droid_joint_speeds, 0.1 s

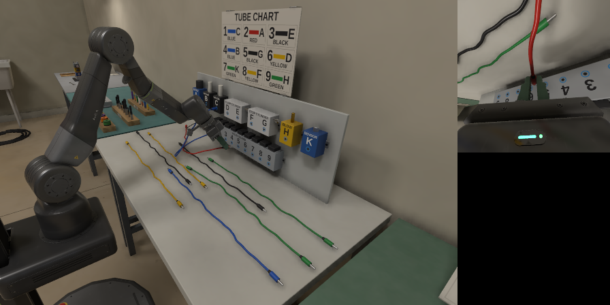R joints -12 41 89 -48 29 77, 694 4 946, 52 -26 -82, 45 89 0, 11. Torso joints 428. Base. Camera 106 -821 1422, 53 72 -45, 81 -59 1

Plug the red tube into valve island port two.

[-0.39, 0.04, -0.16, 0.33, 0.09, -0.44, 1.00, 0.000, 0.000, 0.000, 0.00]
